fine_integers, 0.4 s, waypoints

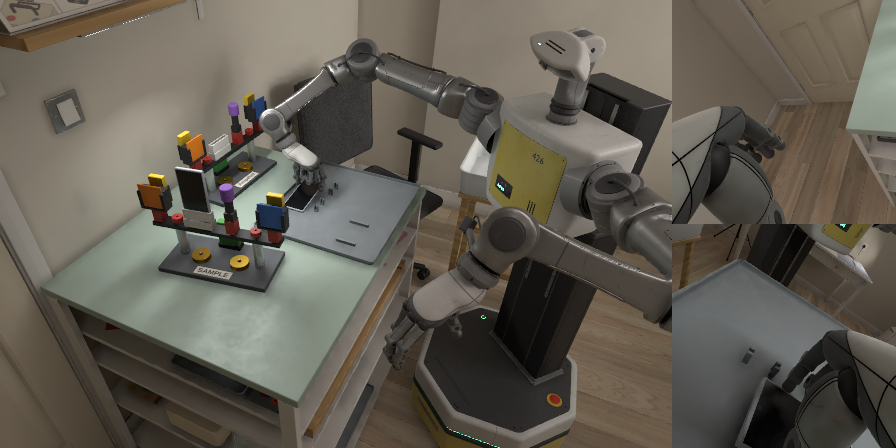R 518 -469 36, -5 -2 -100, -60 80 1, 46, tips 11 6 134, 16 89 135, 7 47 71, -11 45 63. L 604 339 233, 0 0 -100, -100 0 0, 104, tips 9 10 133, 25 -112 135, 6 -113 135, -11 -113 131. Base. Camera 936 763 872, -30 -73 -61, -93 38 0
51768,-46905,3590,9813,-29248,108,4557,1132,640,13424,1644,8900,13543,690,4734,7111,-1093,4454,6309,60411,33929,23273,22214,-22204,-42,10370,877,993,13309,2488,-11241,13486,650,-11262,13530,-1132,-11320,13130,0,0,0

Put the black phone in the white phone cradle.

49528,-49314,3774,9843,-29185,78,3097,1112,1290,13377,1615,8257,13505,688,4734,7100,-1091,4456,6299,60381,33832,23300,22221,-22209,-49,10370,877,993,13309,2488,-11241,13486,650,-11262,13530,-1132,-11320,13130,50,1,3
